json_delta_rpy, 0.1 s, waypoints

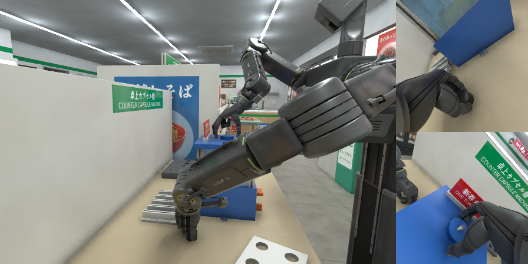R 424 -4 1020, 1 0 -100, 100 3 1, 63, tips 13 1 105, 20 78 105, 5 76 105, -9 35 49, -18 33 46. L 509 219 777, 0 0 -100, -25 97 0, 24, tips 13 -21 104, 18 -57 105, 3 -57 105, -11 -52 102, -23 -54 91. Base. Camera 412 766 1142, 15 -98 -14, -99 -15 1

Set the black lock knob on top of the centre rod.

{"right": {"position": {"x": 0.2, "y": 0.9, "z": -0.3}, "rotation": {"roll": 0.0, "pitch": 0.1, "yaw": -0.5}, "grip": 0.86, "thumb": {"thumb_x": 0.3, "thumb_y": -3.4, "thumb_z": -0.2}, "index": {"index_x": -0.1, "index_y": 2.9, "index_z": -0.2}, "middle": {"middle_x": 0.0, "middle_y": 3.7, "middle_z": -0.2}, "ring": {"ring_x": -0.1, "ring_y": -0.7, "ring_z": 2.1}, "little": {"little_x": 0.2, "little_y": -0.2, "little_z": 1.3}}, "left": {"position": {"x": 0.5, "y": 0.8, "z": 0.6}, "rotation": {"roll": 0.0, "pitch": 0.0, "yaw": -0.2}, "grip": 0.11, "thumb": {"thumb_x": 0.9, "thumb_y": -19.6, "thumb_z": -5.9}, "index": {"index_x": -1.1, "index_y": 11.9, "index_z": -2.9}, "middle": {"middle_x": 0.2, "middle_y": 7.1, "middle_z": -2.7}, "ring": {"ring_x": 0.0, "ring_y": 1.0, "ring_z": 0.0}, "little": {"little_x": 0.0, "little_y": 2.0, "little_z": 0.0}}, "base": {"forward": 0.0, "left": -0.2, "turn_left": 0.0}}
